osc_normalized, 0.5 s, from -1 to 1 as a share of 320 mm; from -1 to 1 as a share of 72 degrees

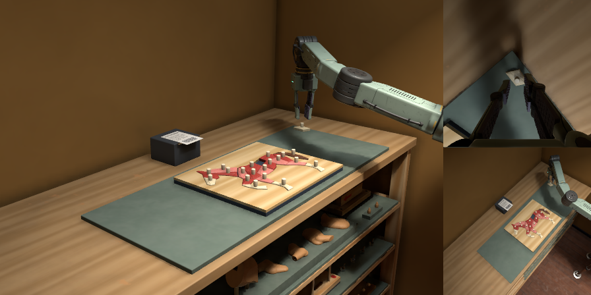R 859 -143 74, 0 0 -100, -63 -78 0, 26. Base. Camera -118 1448 617, 61 -71 -34, -76 -65 0

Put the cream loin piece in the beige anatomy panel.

[0.001, 0.002, -0.065, 0.000, 0.000, 0.000, 0.56, 0.000, 0.000, 0.000]
